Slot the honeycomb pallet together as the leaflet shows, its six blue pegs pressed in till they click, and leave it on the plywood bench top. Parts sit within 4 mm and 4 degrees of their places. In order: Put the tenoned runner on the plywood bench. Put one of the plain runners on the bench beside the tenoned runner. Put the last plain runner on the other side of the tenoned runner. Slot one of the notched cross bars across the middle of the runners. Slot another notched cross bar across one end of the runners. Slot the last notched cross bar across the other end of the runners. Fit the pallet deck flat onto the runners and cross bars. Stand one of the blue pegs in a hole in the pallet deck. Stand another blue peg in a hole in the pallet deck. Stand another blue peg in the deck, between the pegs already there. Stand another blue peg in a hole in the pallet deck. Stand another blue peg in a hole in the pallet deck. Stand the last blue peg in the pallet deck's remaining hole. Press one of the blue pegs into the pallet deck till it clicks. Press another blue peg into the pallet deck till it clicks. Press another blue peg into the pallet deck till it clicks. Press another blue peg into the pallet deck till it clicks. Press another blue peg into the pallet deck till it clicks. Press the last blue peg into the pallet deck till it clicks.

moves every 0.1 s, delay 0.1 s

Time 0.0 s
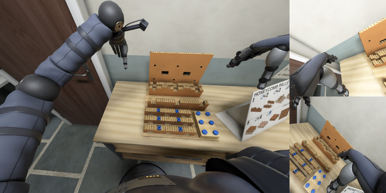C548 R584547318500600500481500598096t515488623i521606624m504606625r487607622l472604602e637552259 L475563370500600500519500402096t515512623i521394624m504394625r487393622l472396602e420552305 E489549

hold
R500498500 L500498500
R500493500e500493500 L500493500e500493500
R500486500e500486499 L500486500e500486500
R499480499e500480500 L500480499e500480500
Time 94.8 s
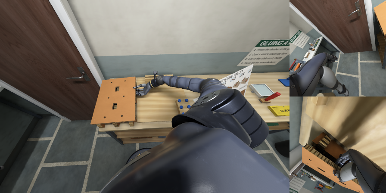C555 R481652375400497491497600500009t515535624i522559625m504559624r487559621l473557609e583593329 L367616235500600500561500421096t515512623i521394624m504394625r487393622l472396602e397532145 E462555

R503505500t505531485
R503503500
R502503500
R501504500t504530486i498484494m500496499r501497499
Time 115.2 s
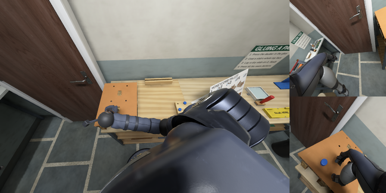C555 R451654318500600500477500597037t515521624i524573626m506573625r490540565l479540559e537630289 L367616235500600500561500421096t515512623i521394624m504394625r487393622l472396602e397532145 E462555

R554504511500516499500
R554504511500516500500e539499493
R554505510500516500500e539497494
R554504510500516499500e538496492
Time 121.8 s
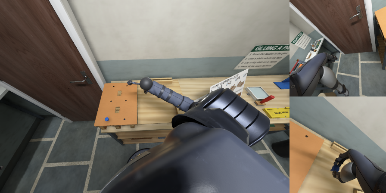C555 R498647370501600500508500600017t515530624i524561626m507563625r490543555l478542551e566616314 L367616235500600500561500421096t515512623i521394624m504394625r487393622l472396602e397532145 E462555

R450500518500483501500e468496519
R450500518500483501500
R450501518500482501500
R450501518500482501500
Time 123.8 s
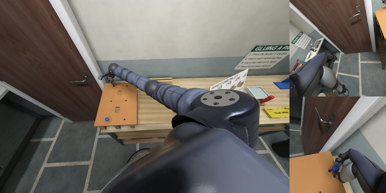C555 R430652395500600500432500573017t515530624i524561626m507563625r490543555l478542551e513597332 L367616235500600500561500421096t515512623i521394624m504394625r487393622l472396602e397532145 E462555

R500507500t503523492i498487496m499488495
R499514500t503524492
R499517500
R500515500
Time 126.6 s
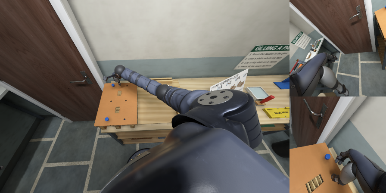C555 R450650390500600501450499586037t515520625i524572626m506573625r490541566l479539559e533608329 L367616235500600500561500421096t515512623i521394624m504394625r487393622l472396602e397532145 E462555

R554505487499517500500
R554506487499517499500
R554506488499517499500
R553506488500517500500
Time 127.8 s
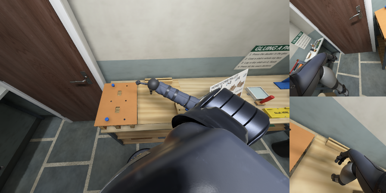C555 R521657374500600500526500597037t515520625i524572626m506573625r490540566l478539560e583612305 L367616235500600500561500421096t515512623i521394624m504394625r487393622l472396602e397532145 E462555

R553506487500517499500
R553505487500517500500e528489478
R553505488500517500500e527487478
R553505488500516500500
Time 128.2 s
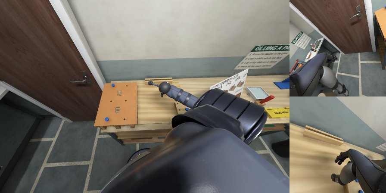C555 R545659368500600500550500586037t515520625i524572626m506573625r490540566l478539560e596608295 L367616235500600500561500421096t515512623i521394624m504394625r487393622l472396602e397532145 E462555

R553506488499517499500
R553506487499517499500
R552505487500517499500
R549506488500516499500e512492477
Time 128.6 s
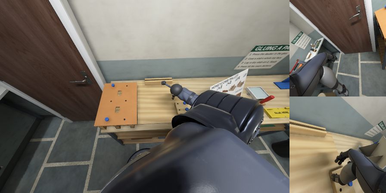C555 R568662362500600500571500571037t515520625i524572626m506573625r490540566l478539560e603604283 L367616235500600500561500421096t515512623i521394624m504394625r487393622l472396602e397532145 E462555

R546507489500515500500
R538508491500512500500
R529508493500509499500
R517508496500505499500
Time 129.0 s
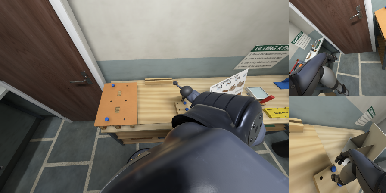C555 R585665358500600500583500556037t515520625i524572626m506573625r490540566l478539560e605602275 L367616235500600500561500421096t515512623i521394624m504394625r487393622l472396602e397532145 E462555

R507507499500502500500
R501505500500501500500
R500502500
hold
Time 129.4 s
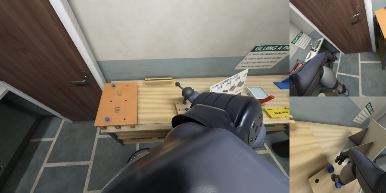C555 R587667358500600500584500554037t515520625i524572626m506573625r490540566l478539560e605603274 L367616235500600500561500421096t515512623i521394624m504394625r487393622l472396602e397532145 E462555

hold
R500500500
hold
R500501500
R500508500
R500515500e497503502
R500517501e497504503
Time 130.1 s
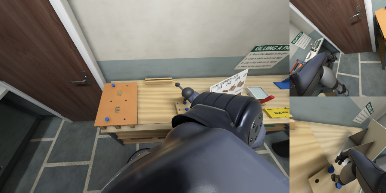C555 R587670358500600500584500554037t515520625i524572626m506573625r490540566l478539560e604604275 L367616235500600500561500421096t515512623i521394624m504394625r487393622l472396602e397532145 E462555

R500515501e496505502
R499511500e496504500
R499507499
R500504499
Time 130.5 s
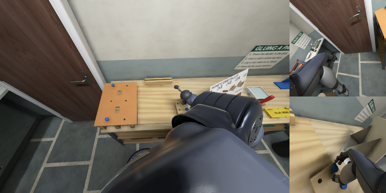C555 R587676358500600500584500555037t515520625i524572626m506573625r490540566l478539560e603605275 L367616235500600500561500421096t515512623i521394624m504394625r487393622l472396602e397532145 E462555

hold
hold
Rt501501500
Rt500505500i500495500m500496500
Rt500513500i500487500m500488500
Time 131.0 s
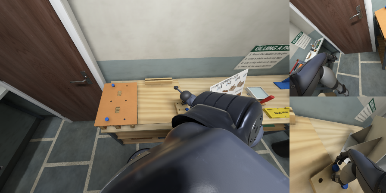C555 R587676358500600500584500555035t515521625i524572626m506572625r490540566l478539560e603605275 L367616235500600500561500421096t515512623i521394624m504394625r487393622l472396602e397532145 E462555

Rt500513500i500487500m500488500
Rt500506500i499493500m500494500
Rt501503499i499497499
Rt501510497i499494498m500496498r500500499l501500499
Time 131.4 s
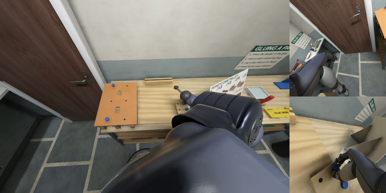C555 R587676358500600500584500554019t515528625i524562626m506563626r490540566l478539560e603605275 L367616235500600500561500421096t515512623i521394624m504394625r487393622l472396602e397532145 E462555

Rt502518494i499491496m499492496r500500497l501500497
Rt502523492i498489496m499491496
R500499500t502521493r500500497l501501497
R500490501i498488496m500491496r500500497l501501497
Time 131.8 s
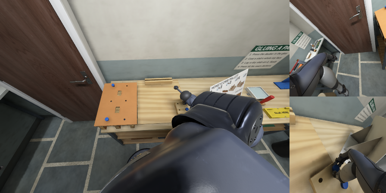C555 R587676358500600500584500554016t514530624i524562626m506562625r490540563l479539557e603605275 L367616235500600500561500421096t515512623i521394624m504394625r487393622l472396602e397532145 E462555

R500479501
R499469500r500500497l500500498
R495462500500498500500e511487502
R486458499500495500500r500501497l500500498e511486505
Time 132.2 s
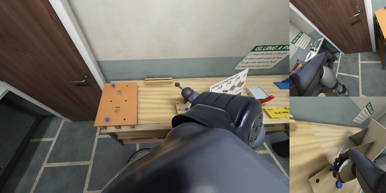C555 R586663358500600500583500555016t514530624i525561625m506562625r490540559l479540554e606601275 L367616235500600500561500421096t515512623i521394624m504394625r487393622l472396602e397532145 E462555

R476458499500493500500e507490509
R464467500500489500500e503494514
R454478500500485500500r500501499l500501499e499498520
R449489500500483500500e495502523
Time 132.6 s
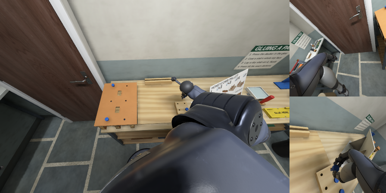C555 R571649357500600500573500568016t514530624i525561625m506562625r490541557l479540552e608598281 L367616235500600500561500421096t515512623i521394624m504394625r487393622l472396602e397532145 E462555

R447496500500483500500e491506525
R446499499499483500500r499501499l500501499e487508527
R446500499499482500500e485509527
R446500499500482501500
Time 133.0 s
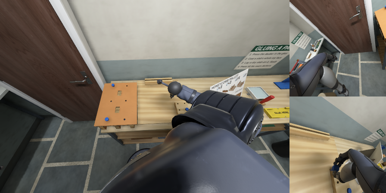C555 R547648357501600500552500585016t514530624i525561625m506562625r490542556l478541551e602602292 L367616235500600500561500421096t515512623i521394624m504394625r487393622l472396602e397532145 E462555

R446501499500482501500
R446501499500483501500
R446500499500483501500
R446500499500482500500
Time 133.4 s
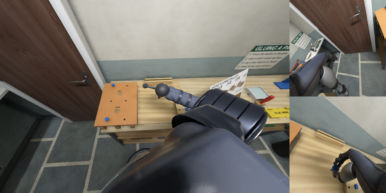C555 R523648357501600500528500596016t514530624i525561625m506562625r490542556l478542551e591609302 L367616235500600500561500421096t515512623i521394624m504394625r487393622l472396602e397532145 E462555

R447500500500482500500
R447500500500483501500e468511518
R446500499500483501500e467509517
R446500499500482501500
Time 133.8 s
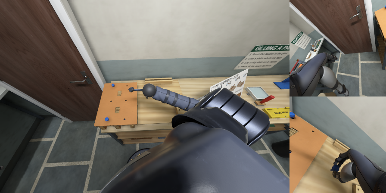C555 R499648357501600500501499600016t514530624i525561625m506562625r490542556l478542551e576614310 L367616235500600500561500421096t515512623i521394624m504394625r487393622l472396602e397532145 E462555

R447500499499482501500
R447500499499483500500
R446500499500483501500
R446500499500482501500t504521493i497488496r500501500
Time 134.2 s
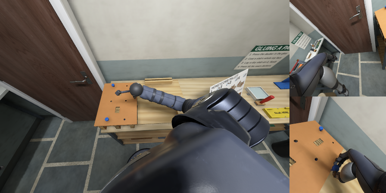C555 R475648356501600500474500597016t514530624i525561625m506562625r490542556l478542551e559617315 L367616235500600500561500421096t515512623i521394624m504394625r487393622l472396602e397532145 E462555

R447500499500482501500
R447500499500483501500
R448501499500483500500e463494512
R450502499500484500500
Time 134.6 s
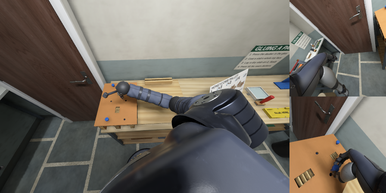C555 R449648356501600500446501584016t515530624i524561626m506562625r490543556l478542551e542616321 L367616235500600500561500421096t515512623i521394624m504394625r487393622l472396602e397532145 E462555

R454502499500485501500
R462504499500488501500
R472506500500491501500
R484507500500494501500
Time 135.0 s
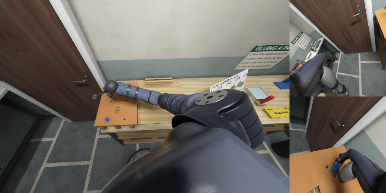C555 R434650356501600500434500575016t515530624i524561626m506562625r490543556l478542551e529613322 L367616235500600500561500421096t515512623i521394624m504394625r487393622l472396602e397532145 E462555

R494507500
R498505500
hold
hold
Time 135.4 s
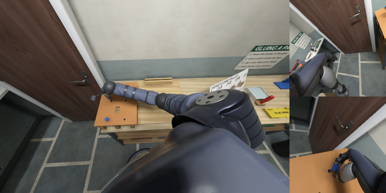C555 R432652356500600500432500573016t515530624i524561626m506562625r490543556l478542551e527613322 L367616235500600500561500421096t515512623i521394624m504394625r487393622l472396602e397532145 E462555

Rt502521493
hold
hold
R501507499t503524492i497486496m500489496
R501515499t503524491i497486495
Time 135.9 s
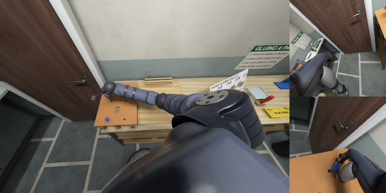C555 R432652356500600501432500573016t515530624i524561626m506562625r490543556l478542551e528613322 L367616235500600500561500421096t515512623i521394624m504394625r487393622l472396602e397532145 E462555

R500517499
R500515500t503525491m499489495
R500512500
R501510500
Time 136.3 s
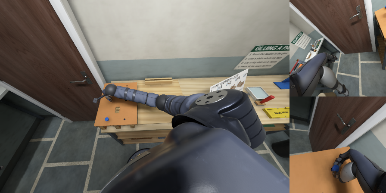C555 R432658356500600501432500573016t514530624i524561626m506562625r490543556l478542551e528614320 L367616235500600500561500421096t515512623i521394624m504394625r487393622l472396602e397532145 E462555

R501510500
hold
hold
hold
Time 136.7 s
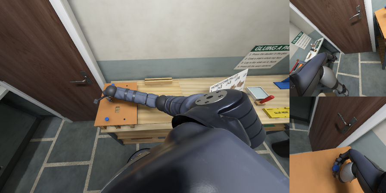C555 R432660355500600501432499573016t514530624i524561626m506562625r490543556l478542551e527615320 L367616235500600500561500421096t515512623i521394624m504394625r487393622l472396602e397532145 E462555

Rt503519494i498490497m500492497
Rt501506498i499496499m500497499
Rt500499500i500501500m500501500
Rt500498500i500502500m500502500
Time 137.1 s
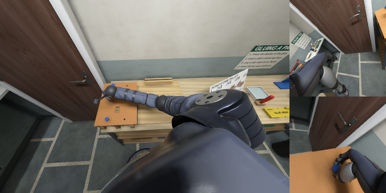C555 R432660356500600501432499573018t514528624i524562626m506562625r490543556l478542551e527615320 L367616235500600500561500421096t515512623i521394624m504394625r487393622l472396602e397532145 E462555

Rt500498500i500503500m500503500
Rt500497500i500504500m500504500
R501500500t501491500i500511499m500509500r500499502l501499504
Rt501494500i500509499r500498506l500499503
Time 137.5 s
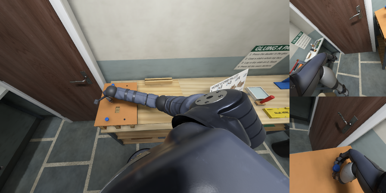C555 R432661355500600500432500573029t514524624i524568626m506568625r490543557l478541552e528615319 L367616235500600500561500421096t515512623i521394624m504394625r487393622l472396602e397532145 E462555

Rm500505500r500499504l501498506
Ri500501500l500499503
R500498500r500500502l500500503
R503489500500501500500l500500502
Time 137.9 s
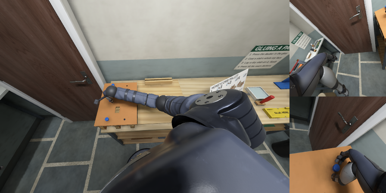C555 R432661355500600500432500573038t515520624i524573625m506573625r490541561l478540557e528615319 L367616235500600500561500421096t515512623i521394624m504394625r487393622l472396602e397532145 E462555

R508479499500503500500r500500502
R521477496500507500500r500500502l501500501
R534480493500511500500r500500502l501500501e526504500
R544488491500515500500r500500502e532506496
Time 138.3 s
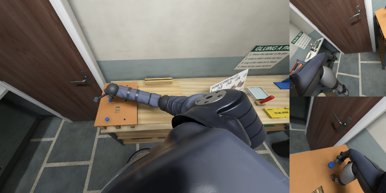C555 R441652354500600501440499580038t515520624i524573625m506573625r490541564l478540559e535616320 L367616235500600500561500421096t515512623i521394624m504394625r487393622l472396602e397532145 E462555

R550497490500518500500
R552503489499519500500r500499501l500500501
R553505490499519499500r500499501
R553506490500518499500
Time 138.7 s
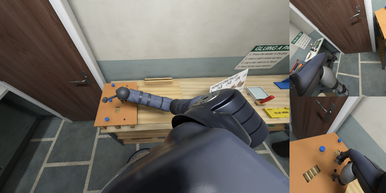C555 R463652349500600500464500593038t515520624i524573625m506573625r490540566l478539560e551620314 L367616235500600500561500421096t515512623i521394624m504394625r487393622l472396602e397532145 E462555

R552506490500518499500
R552506490500519499500
R553506490500519499500e536498483
R553507489500519500500e537495483
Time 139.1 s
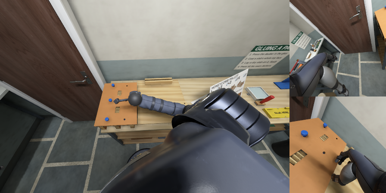C555 R486654345500600500492500600038t515520624i524573625m506573625r490540566l478539560e567620306 L367616235500600500561500421096t515512623i521394624m504394625r487393622l472396602e397532145 E462555

R553507489500519500500
R552506490499518499500
R552506490499518499500
R552506490500519499500
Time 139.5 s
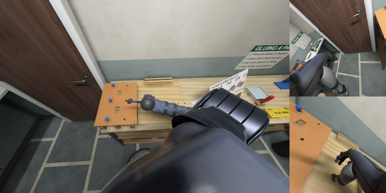C555 R509656340500600500520500598038t515520624i524573625m506573625r490540566l478539560e583617296 L367616235500600500561500421096t515512623i521394624m504394625r487393622l472396602e397532145 E462555

R552506489500519499500
R552506490500518499500e532482479
R552506490500518500500e531479479
R552505490500518500500e529479477
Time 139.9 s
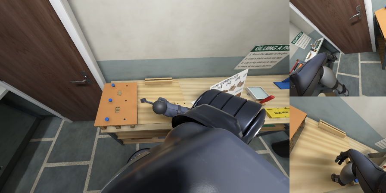C555 R533659335500600500547500588038t515520624i524573625m506573625r490540566l478539560e597609286 L367616235500600500561500421096t515512623i521394624m504394625r487393622l472396602e397532145 E462555

R552505489500518499500e525479475
R551506490500519499500e522479474
R551506490500519499500e519479473
R549507490500517499500e516481473
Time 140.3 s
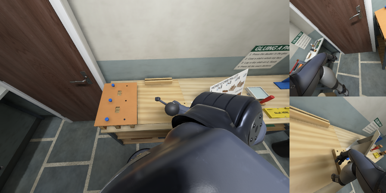C555 R556662331500600500570500572038t515520624i524573625m506573625r490540566l478539560e608599274 L367616235500600500561500421096t515512623i521394624m504394625r487393622l472396602e397532145 E462555

R544507491500515500500e512483475
R536508493500513500500e507488480
R528509495500510499500e503493486
R516509497500506499500
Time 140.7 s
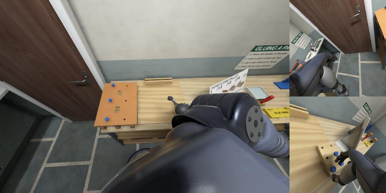C555 R572665327500600500583500556038t515520624i524573625m506573625r490540566l478539560e612593265 L367616235500600500561500421096t515512623i521394624m504394625r487393622l472396602e397532145 E462555

R506507499
R501504500
R500502500
hold
